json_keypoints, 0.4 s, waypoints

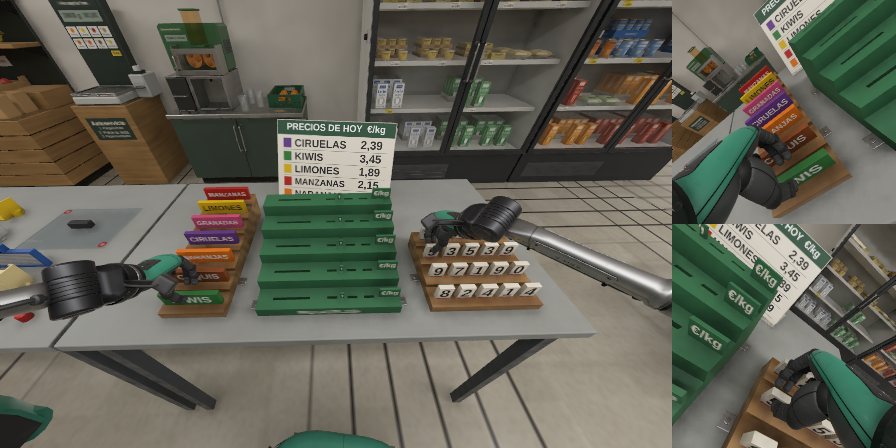R 559 -199 97, 7 3 -100, 99 10 7, 18, tips 15 30 125, 24 63 126, 6 64 125, -10 40 66, -21 39 59. L 371 384 84, 7 0 -100, -99 -14 -7, 27, tips 15 -26 125, 24 -68 125, 6 -68 125, -10 -40 66, -22 -40 60. Base. Head 6 38. Camera 116 9 544, 74 8 -67, 11 -99 -1
{"right": {"points": [550.9, -202.0, 216.2, 540.0, -200.8, 95.2, 577.8, -196.9, 97.8], "thumb": [15.4, 30.2, 124.7], "index": [23.9, 62.6, 125.8], "middle": [6.0, 64.0, 125.5], "ring": [-10.2, 39.9, 65.7], "little": [-21.1, 39.0, 59.4]}, "left": {"points": [362.1, 384.1, 203.6, 347.1, 381.1, 82.2, 394.0, 387.6, 85.5], "thumb": [15.2, -25.8, 124.6], "index": [23.6, -68.2, 125.4], "middle": [6.1, -68.4, 125.2], "ring": [-9.8, -40.0, 66.2], "little": [-21.6, -39.6, 59.6]}, "base": [0.0, 0.0, 0.000], "head": [0.106, 0.662]}

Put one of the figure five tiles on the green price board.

{"right": {"points": [551.1, -202.4, 207.3, 549.2, -200.3, 86.9, 569.0, -198.2, 88.3], "thumb": [15.5, 37.9, 124.7], "index": [24.0, 52.2, 125.9], "middle": [6.0, 56.1, 125.6], "ring": [-10.3, 40.0, 65.7], "little": [-20.7, 38.9, 59.2]}, "left": {"points": [362.2, 384.2, 203.5, 347.1, 381.2, 82.1, 394.2, 387.7, 85.5], "thumb": [15.3, -25.6, 124.6], "index": [23.7, -68.0, 125.0], "middle": [6.0, -68.0, 125.3], "ring": [-9.9, -40.0, 66.4], "little": [-21.3, -39.1, 59.1]}}
